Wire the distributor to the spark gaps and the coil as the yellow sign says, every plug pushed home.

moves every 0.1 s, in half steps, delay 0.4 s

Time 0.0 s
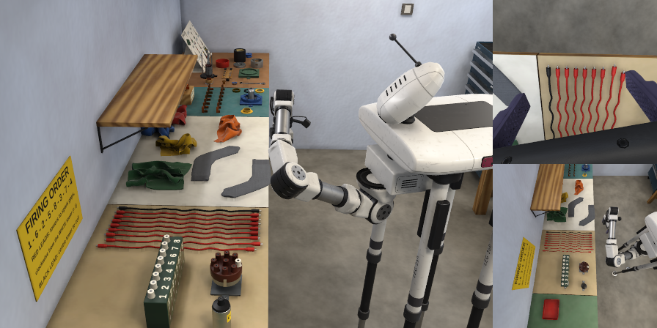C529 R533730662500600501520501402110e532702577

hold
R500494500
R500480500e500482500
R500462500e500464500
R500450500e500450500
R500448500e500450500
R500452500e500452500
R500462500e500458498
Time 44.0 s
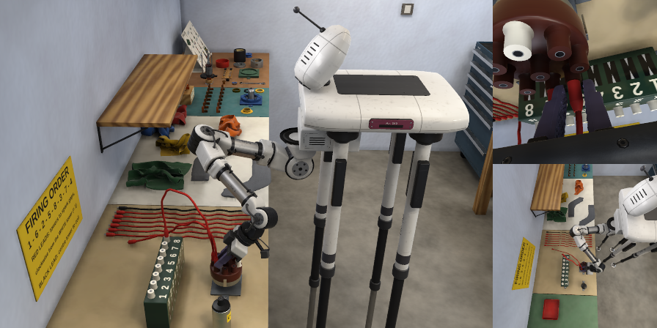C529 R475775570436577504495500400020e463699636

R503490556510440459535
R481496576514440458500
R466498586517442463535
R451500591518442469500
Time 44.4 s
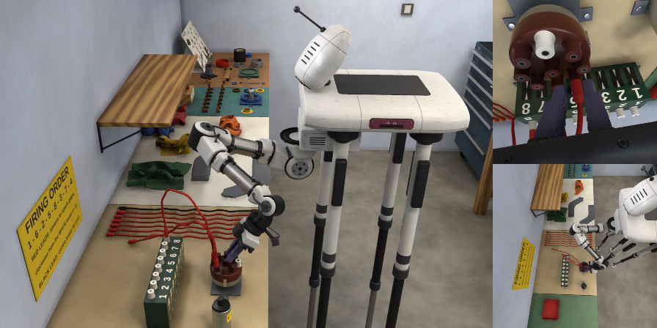C529 R485770571444582493514501401020e463697640

R439500590519442474500e534542638
R426500589519442480500
R419500585518440486500
R412502579517438490500
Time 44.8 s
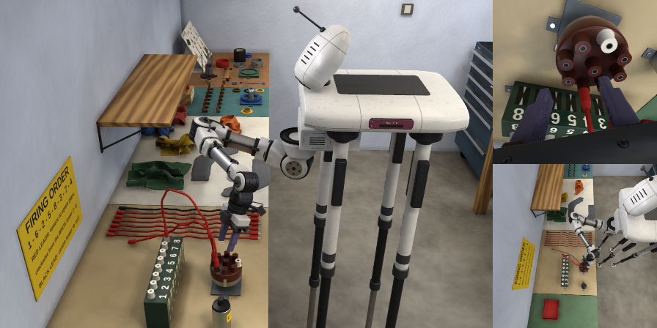C529 R480769587473595485552501415059e460708674

R406502573516438494500e523520547
R401504566516438496500e516510529
R396506561515438498500e506508510
R392510552515438498500e497508497
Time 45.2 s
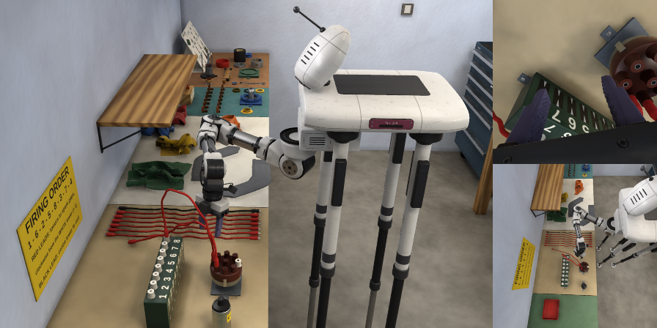C529 R468769602490599489578501438060e467716698

R389512547515436499500e490500483
R387514540516436502500
R385516533517438504500
R382518526519438507500e476498457
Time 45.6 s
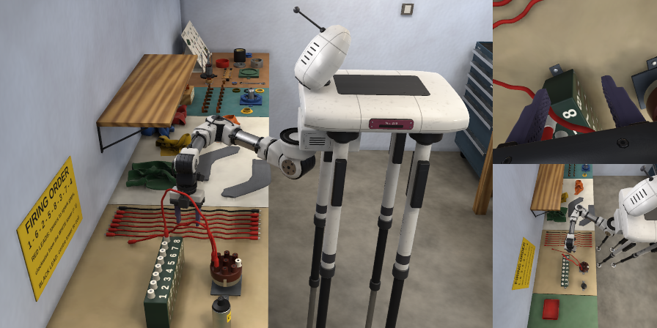C529 R446770617498600498598501481060e470720705

R381520522521438507500e475492451
R381524516520438511500e477492451
R387528509519436513500e481496454
R404532503518438517500
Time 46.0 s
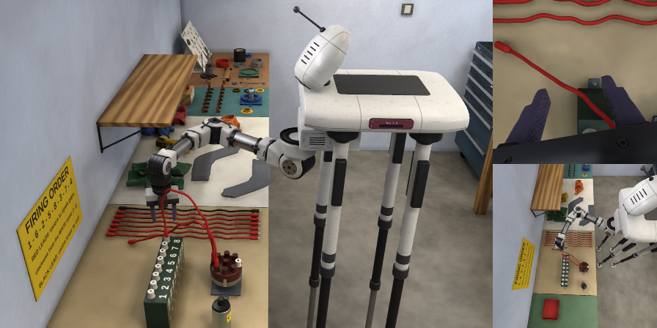C529 R423772625498600508597500523060e468721701

R429532497518442519500
R459530492514454518500
R482524489509468513500
R498514491504482507500
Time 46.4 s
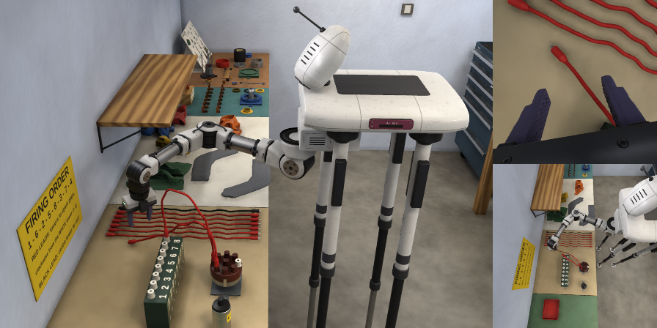C529 R401777629487597518579499562060e463720692

hold
hold
hold
R494508507501494502476
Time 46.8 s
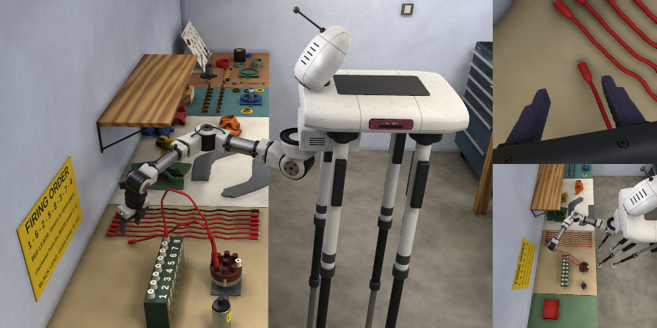C529 R393783628472594520558500581060e462722689

R488518516504488507500
R481532526505480512500
R478544530506474516500
R483560527507472514500e515516532
R493568519505478512481
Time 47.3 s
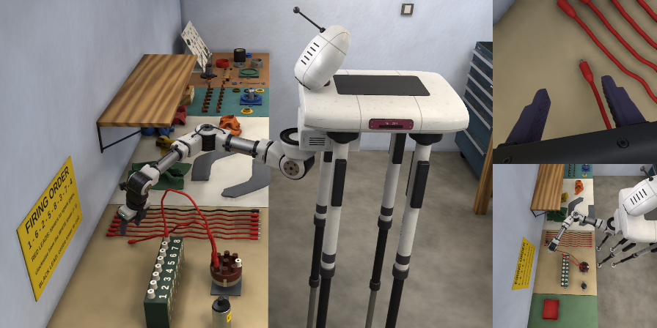C529 R393784628470593520556500583060e462722690

R504564507504486509500
R513552497
R514538495
R509524496
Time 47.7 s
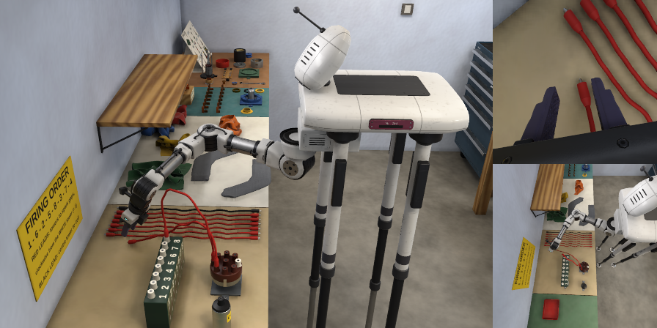C529 R390790633461590519544501590038e464725696

R504512499
R502504499
hold
R502502500500500498474
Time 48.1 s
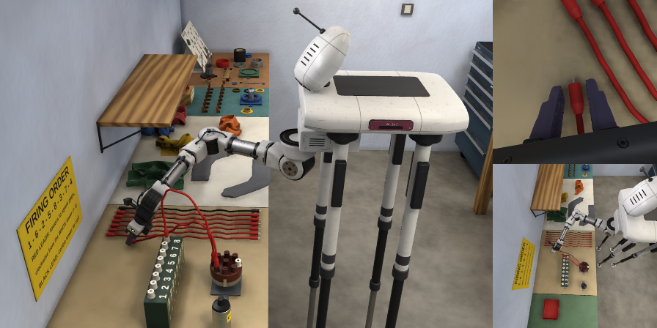C529 R391803634455587517536500593026e465730697

hold
hold
R500502500498502500500
R500502498
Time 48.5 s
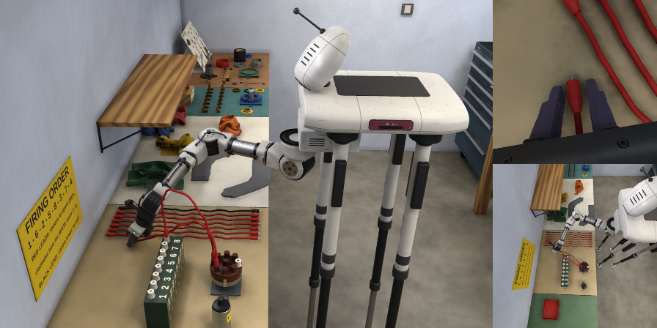C529 R392804634454587517536500593026e465731697

hold
hold
hold
hold
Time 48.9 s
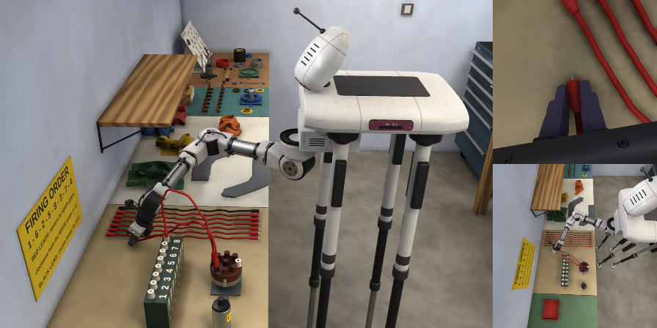C529 R392804634455588517536500593013e465730697

R505484497499500498500
R512466493498500493500
R521450481494500484500
R530446464491500471500
R535444443487500462500
R539446427485500459500
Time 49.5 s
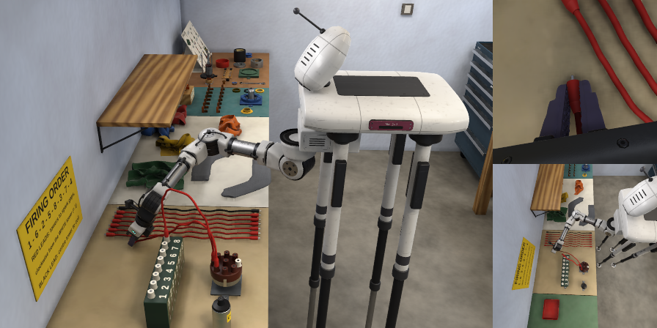C529 R392804634456588517537500593013e465730698

R541450417483500459500e475494442
R540452413483500459500e477492437
R540452413483500459500
R542454416484500457500
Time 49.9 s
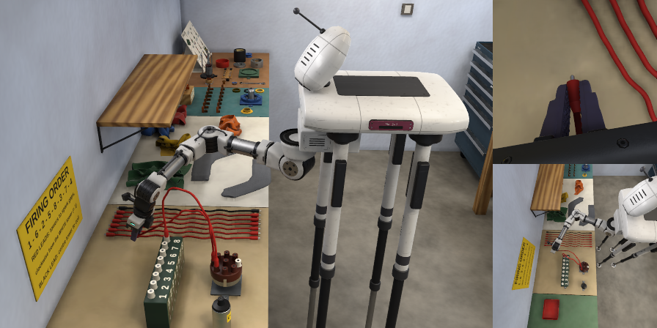C529 R397793627471595512537500593012e464727695

R542450416482500456500
R543452416481500458500
R545450416483500461500e489500429
R551450418485502461500
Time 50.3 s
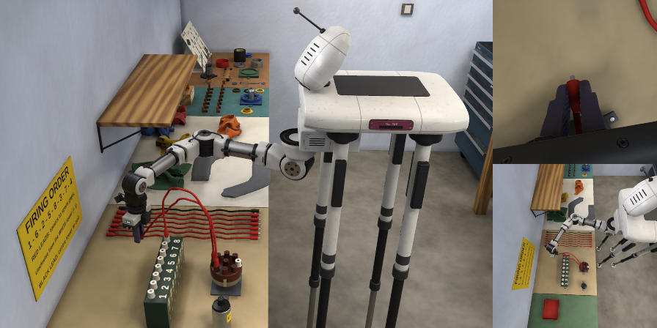C529 R406783610499600501537500593012e459726683

R557448421485502461500
R561452427485502461500
R557468438486502466500
R549488450489502470500
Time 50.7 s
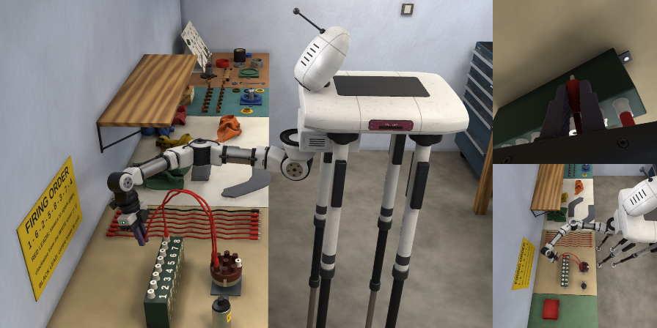C529 R413775595524596490537500593012e456727668

R535506467491500479500e501522488
R521516482493500486500
hold
R502506499
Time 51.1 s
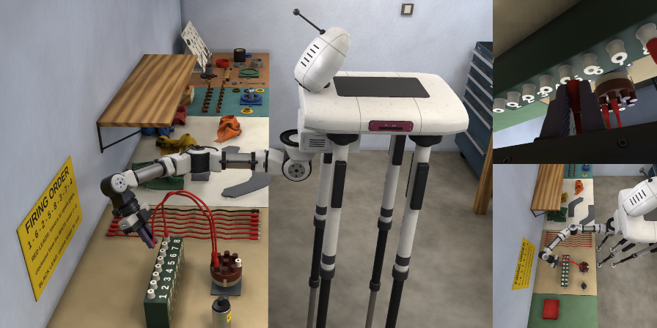C529 R426764578551584479539500592012e455730657

R500500500
hold
hold
hold
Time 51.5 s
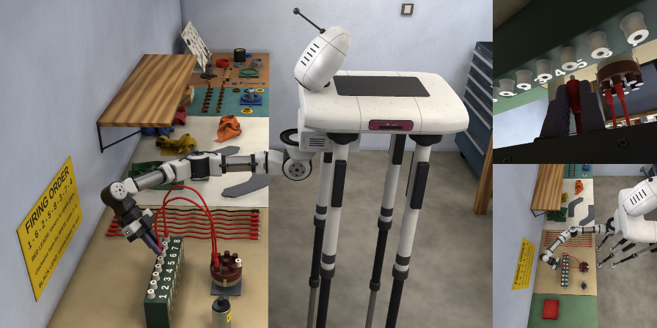C529 R431766574560576475539500592012e455734655

hold
hold
hold
hold
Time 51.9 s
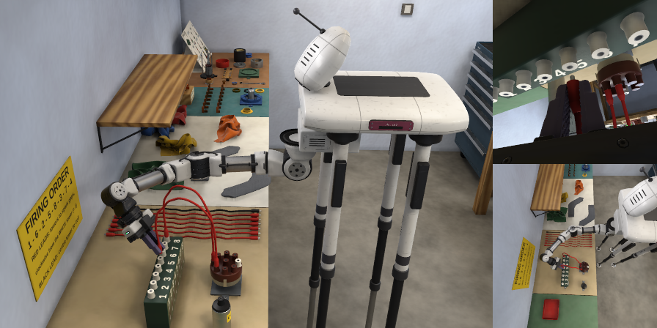C529 R431766574559577475539500592012e455734656

hold
R498504500502500500500
R498510500
R498512500504500501500
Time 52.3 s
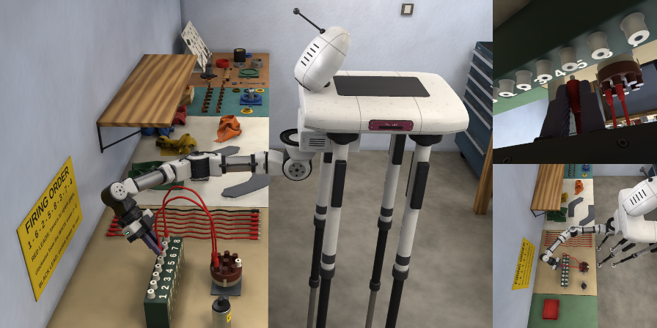C529 R431766574559577475539500592012e455734656

R500510500
R500510498
R500512500
R500516500
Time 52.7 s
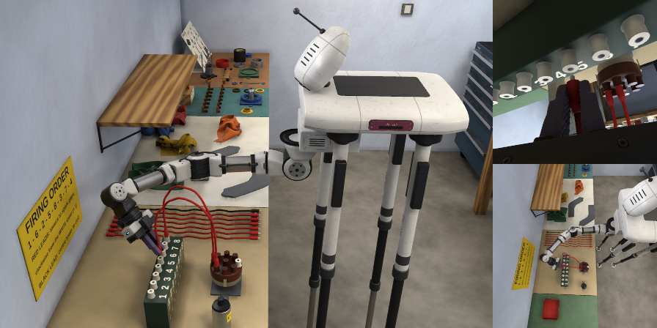C529 R431767574559577475539500592012e455734655

R500520500501500502500
R500528500
R500536500503500503500
R500542500503500503500
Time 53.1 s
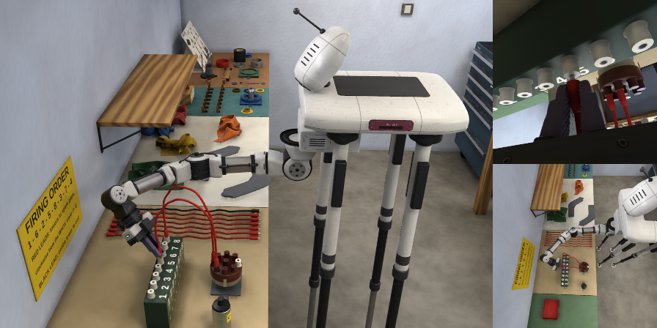C529 R431769574559577476539498592012e455735655

R500546500
R500542500
R500540500
hold
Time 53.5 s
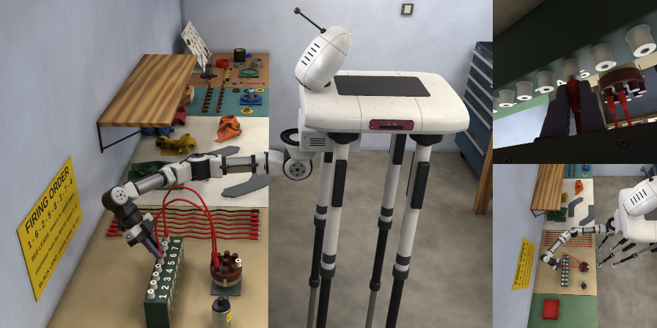C529 R431770574558578476539499592012e456736655

hold
R500522500504500499500
R500508500503500497510e500496500
R500504500501500496508
hold
